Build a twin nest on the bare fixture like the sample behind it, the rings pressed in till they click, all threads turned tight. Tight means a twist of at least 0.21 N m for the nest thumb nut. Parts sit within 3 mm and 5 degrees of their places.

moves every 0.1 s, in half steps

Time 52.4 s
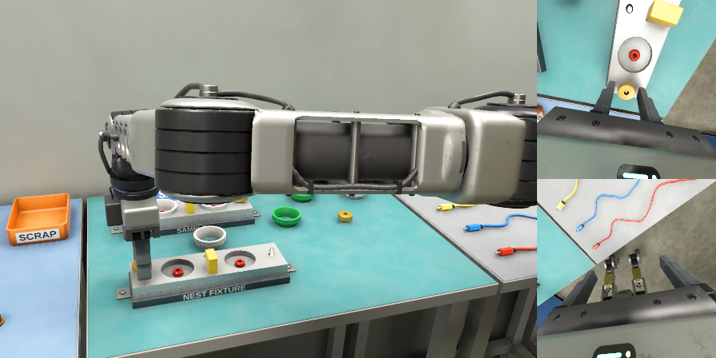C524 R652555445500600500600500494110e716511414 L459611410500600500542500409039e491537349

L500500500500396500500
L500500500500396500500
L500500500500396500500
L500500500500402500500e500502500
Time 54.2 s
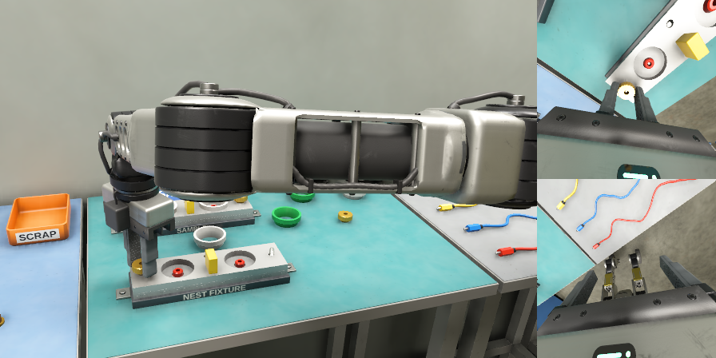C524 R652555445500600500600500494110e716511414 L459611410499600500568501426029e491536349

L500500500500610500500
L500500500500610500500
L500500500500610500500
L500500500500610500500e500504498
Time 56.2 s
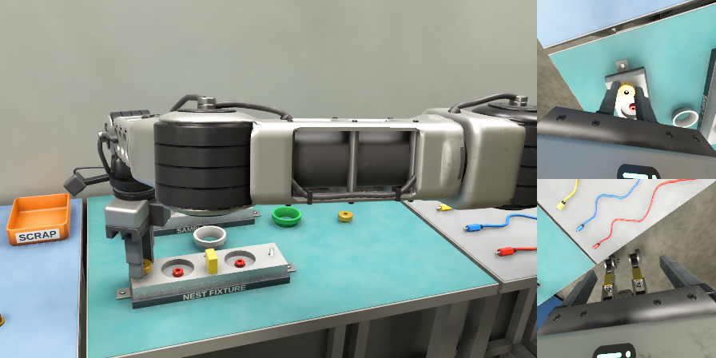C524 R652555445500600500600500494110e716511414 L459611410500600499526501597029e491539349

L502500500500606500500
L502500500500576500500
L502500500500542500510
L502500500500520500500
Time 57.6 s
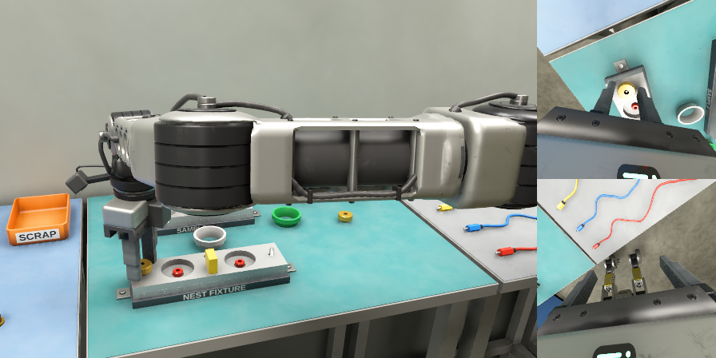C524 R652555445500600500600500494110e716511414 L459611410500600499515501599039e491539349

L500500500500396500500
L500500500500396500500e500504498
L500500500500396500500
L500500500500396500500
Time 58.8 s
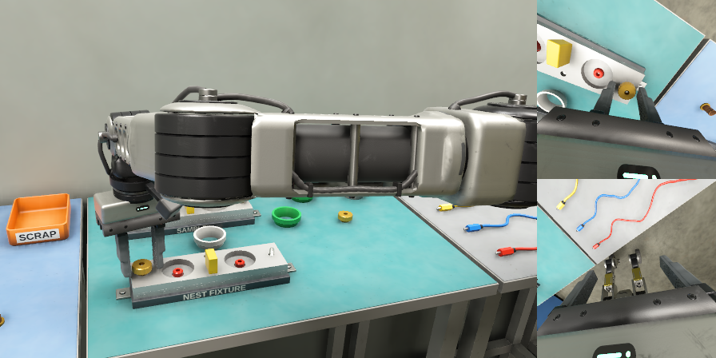C524 R652555445500600500600500494110e716511414 L459611410500600500420500440039e491538349

L500500500500396500500
L500500500500396500500
L500500500502396500500e501500496
L500500500502396500500
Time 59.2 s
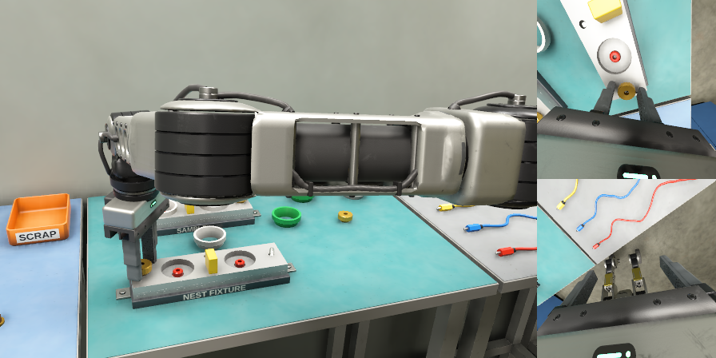C524 R652555445500600500600500494110e716511414 L459611410500600500486500401039e491537349

L500500500500396500500
L500500500500396498500
L500500502500396500500e500502500
L500500500500396500500
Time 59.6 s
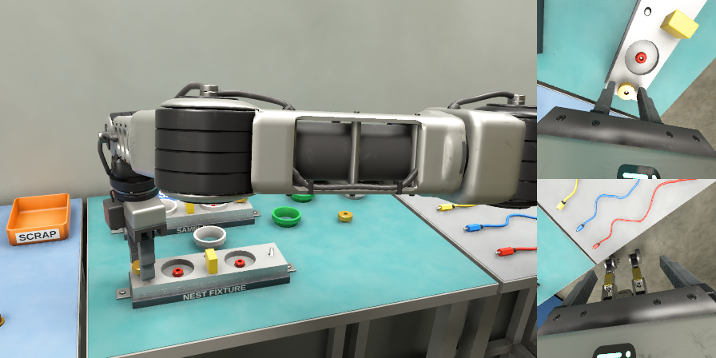C524 R652555445500600500600500494110e716511414 L459611410500600500560500420039e491537349

L500500500500398500500
L500500500500396500500
L500500500500404500500
L500500500500440500500
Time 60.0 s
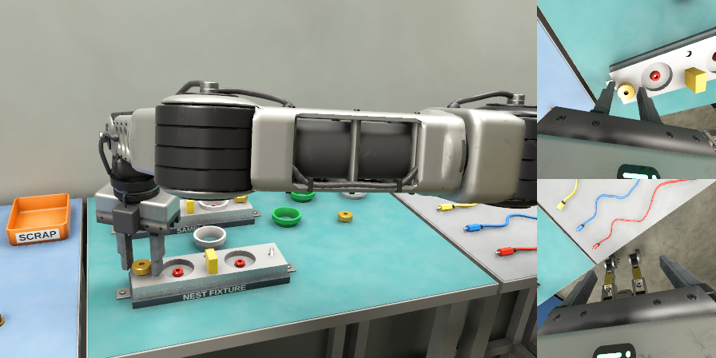C524 R652555445500600500600500494110e716511414 L459611410500600500599500484039e491536349

L500500500500478500500
hold
L500500500500500500478
hold
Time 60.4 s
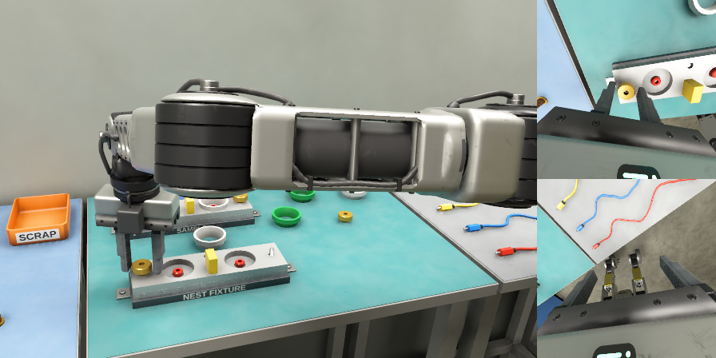C524 R652555445500600500600500494110e716511414 L459611410499600500600501494028e491536349

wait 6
L500500498
hold
hold
L502500498500546500500e501506494
L502500498500594500500
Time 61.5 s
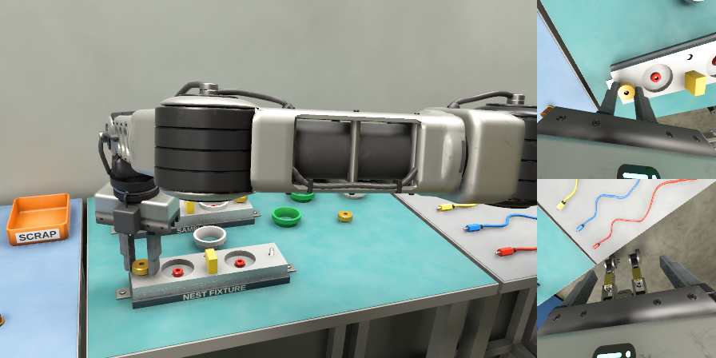C524 R652555445500600500600500494110e716511414 L459611410500600500596500471028e491536349

L502500498500610500500
L500500498500610500500
L500500498500610500500e501506496
L500500498500612500500
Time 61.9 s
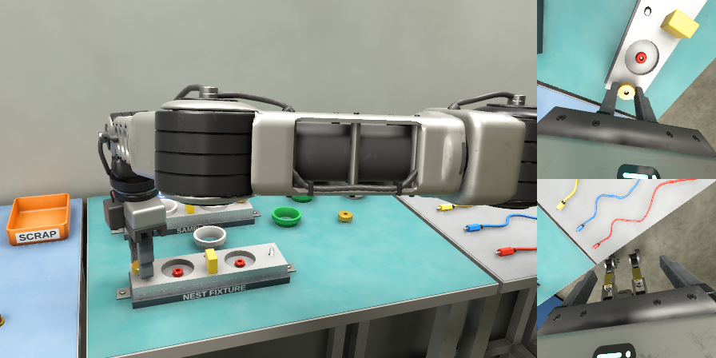C524 R652555445500600500600500494110e716511414 L459611410500600500543500410028e491537349

L500500498500612500500
L500500498500610500500
L500500498500610500500
L500500498500610500500e501506496
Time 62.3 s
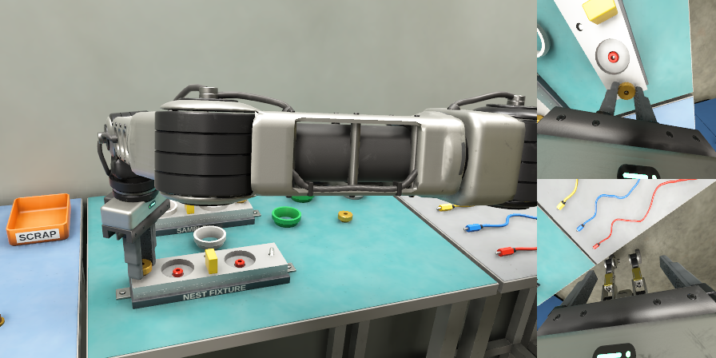C524 R652555445500600500600500494110e716511414 L459611410500600500461500408028e491537349

L500500500500610500500
L500500500500610500500
L500500500500610500500
L502500500500610500500
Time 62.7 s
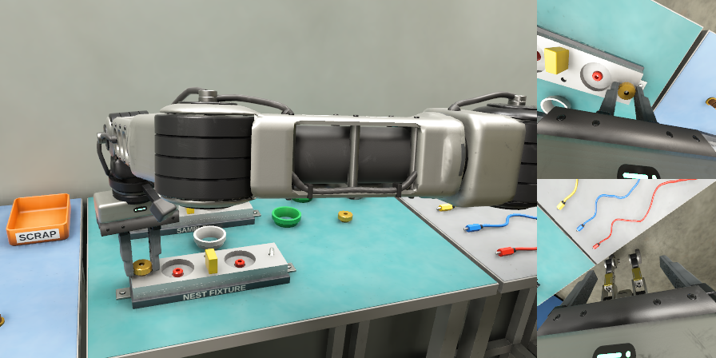C524 R652555445500600500600500494110e716511414 L459611410501600500406500466028e491538349

L502500500500610500500e501506496
L502500500500610500500
L502500500500610500500
L502500500500610500500
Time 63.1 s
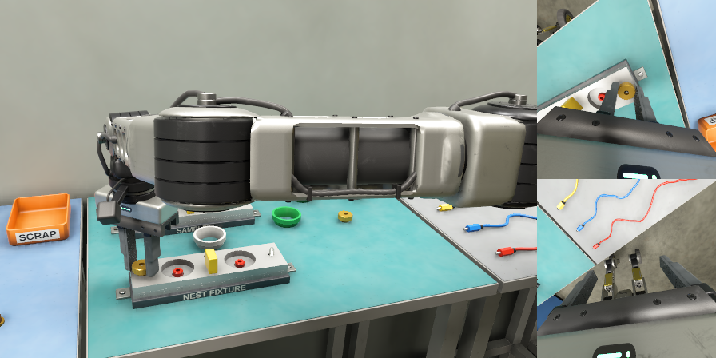C524 R652555445500600500600500494110e716511414 L459611410500600499412501547028e491538349

L502500500500610500500e501506496
L502500498500610500500
L502500498500610500500
L502500498500610500500
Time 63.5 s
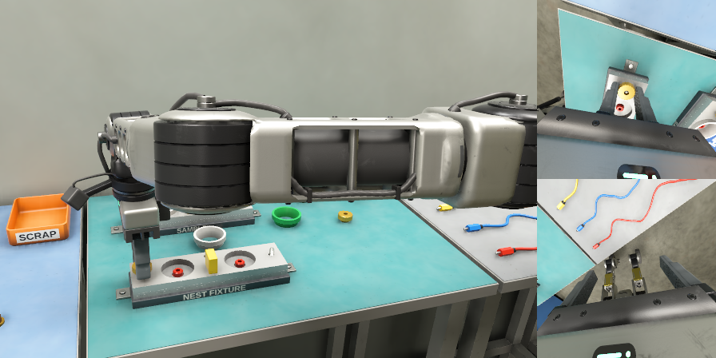C524 R652555445500600500600500494110e716511414 L459611410500600499475501597028e491539349

L502500498500610500500
L502500498500610500500e501504496
L502500498500610500500
L502500498500604500500
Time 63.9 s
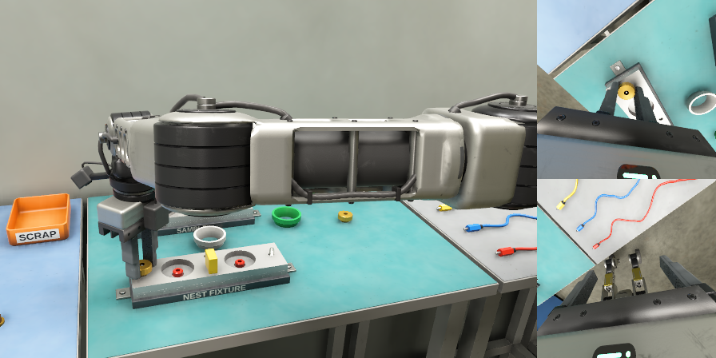C524 R652555445500600500600500494110e716511414 L459612410500600499554501584028e491539349

L502500498500576500500
L502500498500544500511
L502500498500518500500
hold
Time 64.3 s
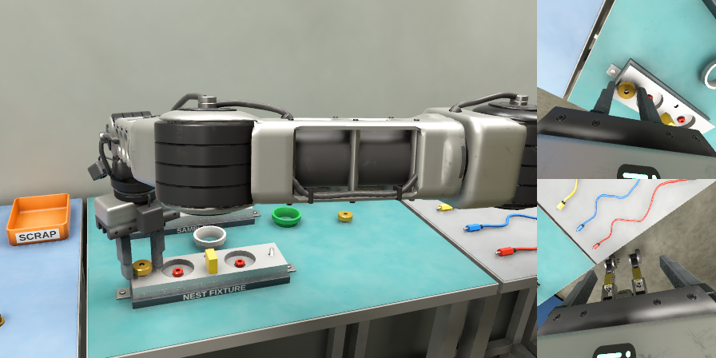C524 R652555445500600500600500494110e716511414 L459611410500600500576501565039e491539348

L500500500500500500500
hold
hold
L500500500500456500500
L500500500500410500500e500504498
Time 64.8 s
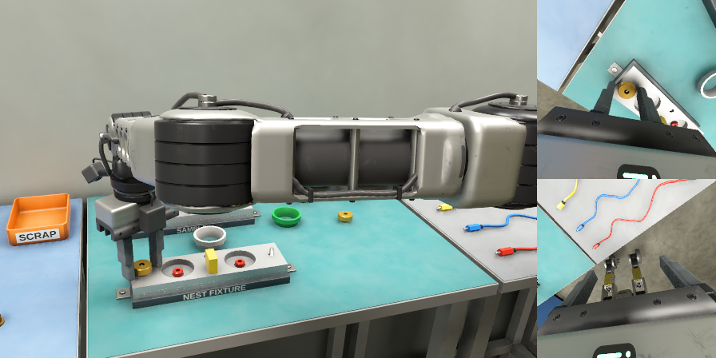C524 R652555445500600500600500494110e716511414 L459612410500600499559501581039e491538348

L500500500500394500500
L500500500500394500500
L500500500500392500500
L500500502500392500500e500500500
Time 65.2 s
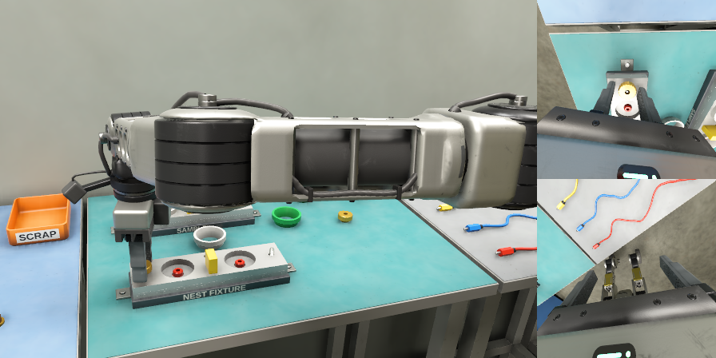C524 R652555445500600500600500494110e716511414 L459612410500600499482501598039e491538349

L500500502500394500500
L500500500500394500500
L500500498500392500500
L500498500500392500500e500502498
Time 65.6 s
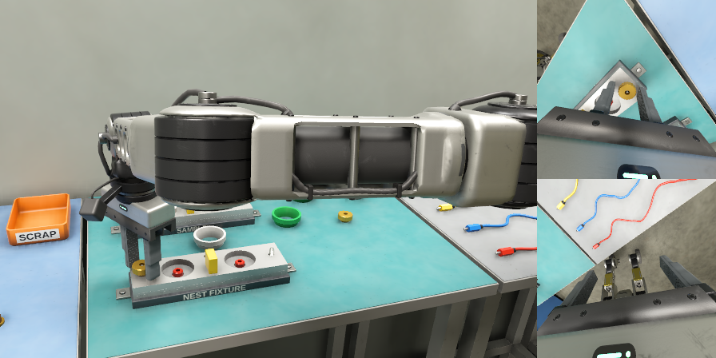C524 R652555445500600500600500494110e716511414 L459611410500600500416500555039e491538349

L500500500500394500500
L500500500500394500500
L500500500500392500500
L500500500500392500500e500502498
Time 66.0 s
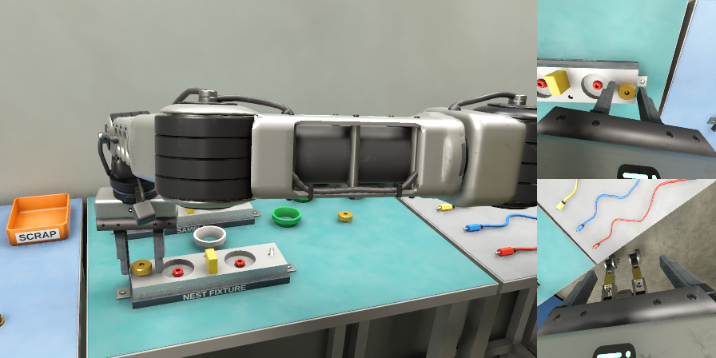C524 R652555445500600500600500494110e716511414 L459611410500600500403500477039e491538349

L500500500500394500500
L500500500500394500500
L500500500500392500500
L500500500502392498500
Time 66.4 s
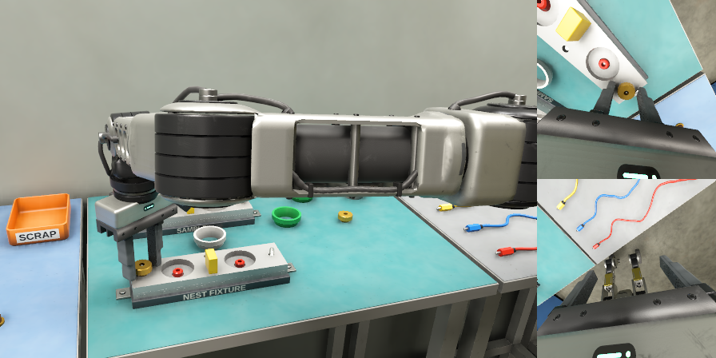C524 R652555445500600500600500494110e716511414 L459611410500600500449500414039e491537349

L500500500502394500500e501500496
L500500500500394500500
L500500500500394500500
L500500500500400500500
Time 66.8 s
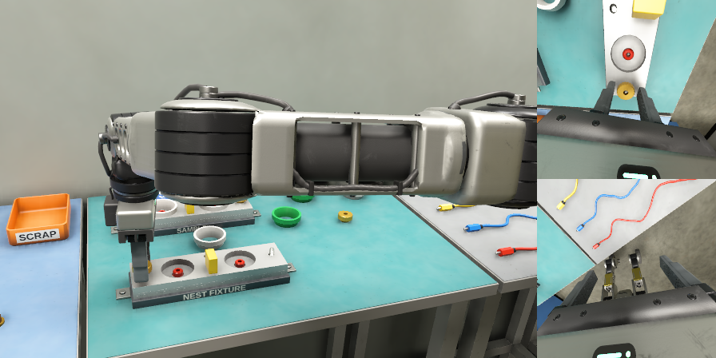C524 R652555445500600500600500494110e716511414 L459611410500600500526500403039e491537349

L500500500500438500500
L500500500500478500500
hold
L500500500500500500478
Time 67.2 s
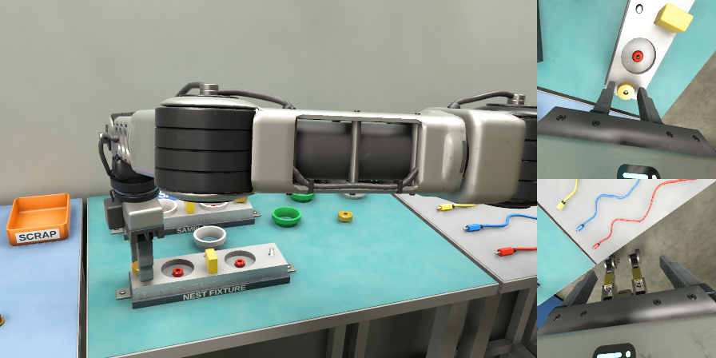C524 R652555445500600500600500494110e716511414 L459611410499600500544501410038e491536349

hold
hold
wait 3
L500500498500542500500e501506496
L500500498500586500500
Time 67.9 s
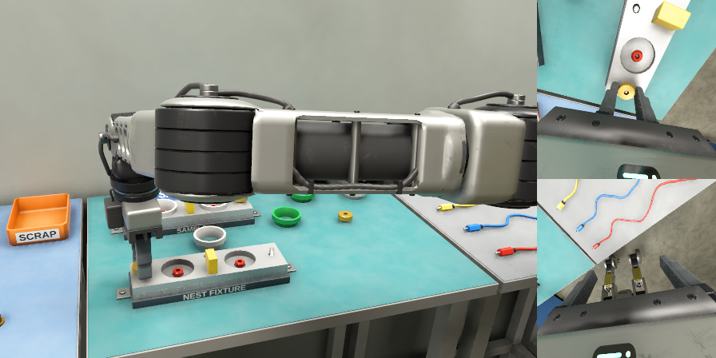C524 R652555445500600500600500494110e716511414 L459611410499600501532501405029e491537349

L500500498498600500500
L500500498498602500500
L500500498500602500500e498506502
L500500498500602500500
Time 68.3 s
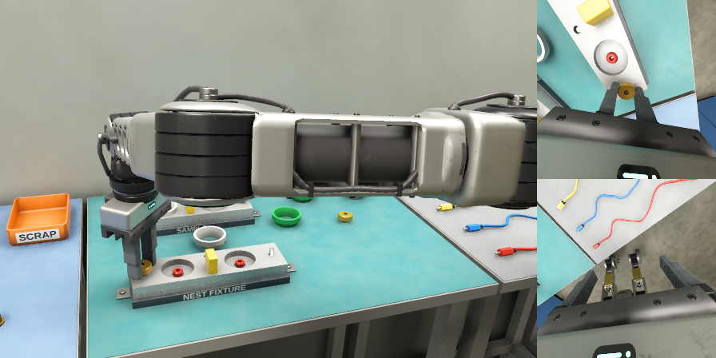C524 R652554445500600500600500494110e716511414 L459611410500600501458501409029e491537348

L500500500500600500500
L500500500500600500500
L502500500500602502500e500506498
L502500500500602502500
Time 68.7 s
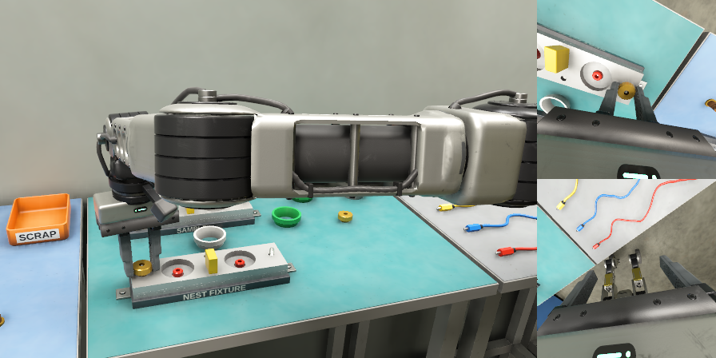C524 R652555445500600500600500494110e716511414 L459612410500600500407501464029e491538348

L502500500500602500500
L502500500500602500500
L502500500500602500500
L502500500500602502500e501504496
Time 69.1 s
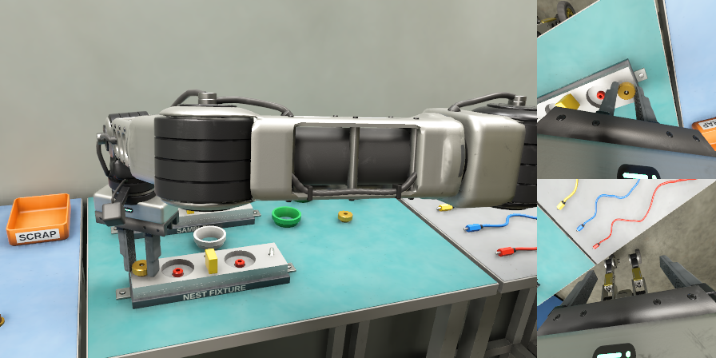C524 R652555445500600500600500494110e716511414 L459612410501600500408501539029e491538349

L502500500500600502500
L502500498500598500500
L502500498500592500500
L502500498500582500500
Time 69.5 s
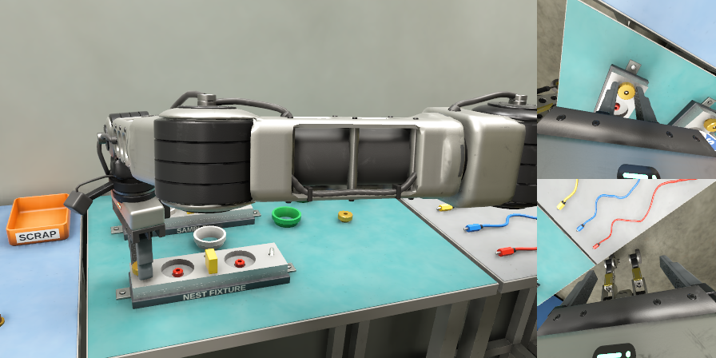C524 R652555445500600500600500494110e716511414 L459612410500600500457500590029e491538349

L502500498500570500500e501506496
L502500498500560500500
L500500498500550500500
L500500498500540500500
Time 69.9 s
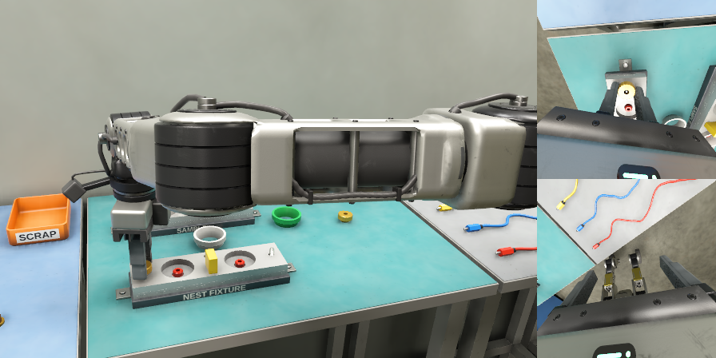C524 R652555445500600500600500494110e716511414 L459612410500600500501500600028e491539348

L500500498500534500500
L500500498500528502500
L500500498500518502500
hold
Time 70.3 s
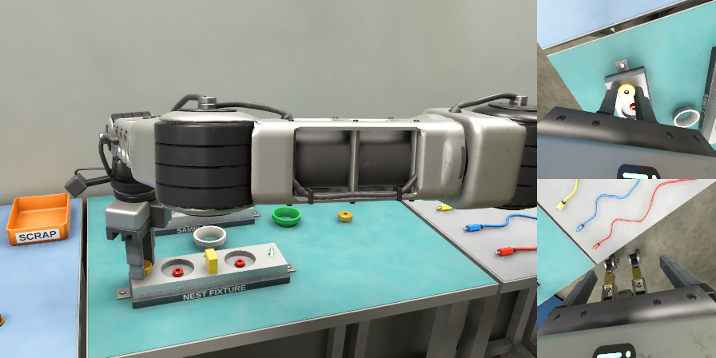C524 R652555445500600500600500494110e716511414 L459612410500600500518500598028e491539348

hold
L500500498498504500511
hold
L500500500
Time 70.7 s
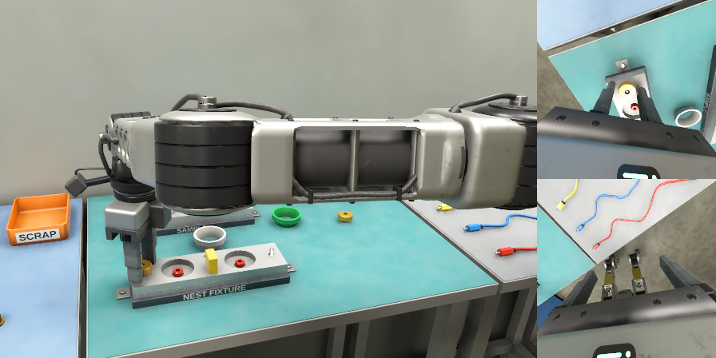C524 R652555445500600500600500494110e716511414 L459612410500600499519501598039e491539348

hold
hold
hold
L500480500
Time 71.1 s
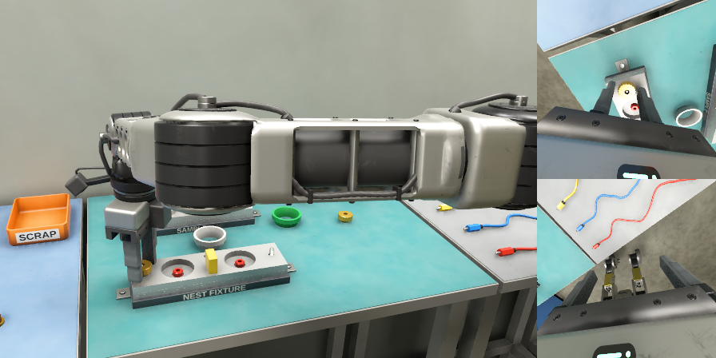C524 R652555445500600500600500494110e716511414 L459611410500600499520501598039e491539349

L504460503500498500513
L522452514500482500500
L545458533500466500500
L566476549500450500500
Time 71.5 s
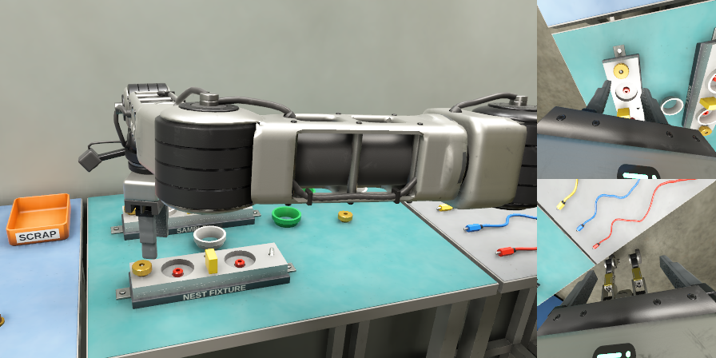C524 R652555445500600500600500494110e716511414 L466602415500600499502501600052e492538348

L582494560500438498500
L588502563500432498500
L587504565500432500500
L588504563500432500500
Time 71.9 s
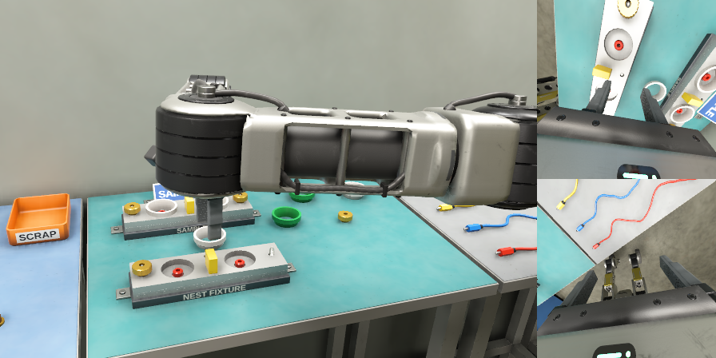C524 R652555445500600500600500494110e716511414 L485602429500600499454500589052e490538356

L588502563500430498500
L588502563500430498500
L588502563500432500500
L587502565500432500500
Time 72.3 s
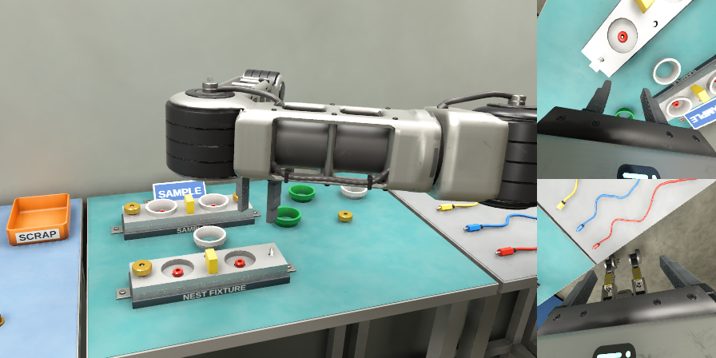C524 R652555445500600500600500494110e716511414 L504602443500600500416500555052e489541371

L585502565500430500500
L586502563500430500500e513510582
L588502563500432498500e520504585
L587500565502432498500
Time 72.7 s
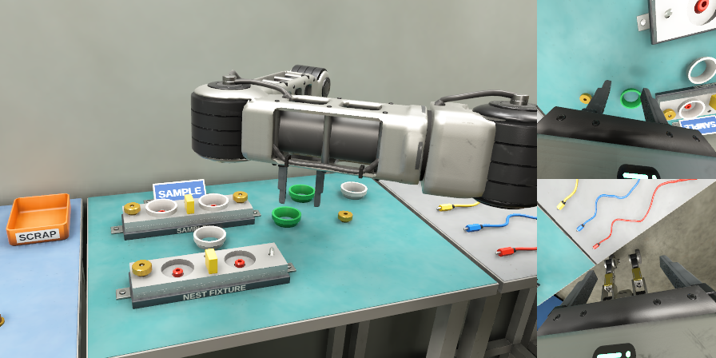C524 R652555445500600500600500494110e716511414 L523603457500600500400500506052e493543389

L588502563500432500500
L588502563500432500500
L584506563500434500500
L566526549502446500500
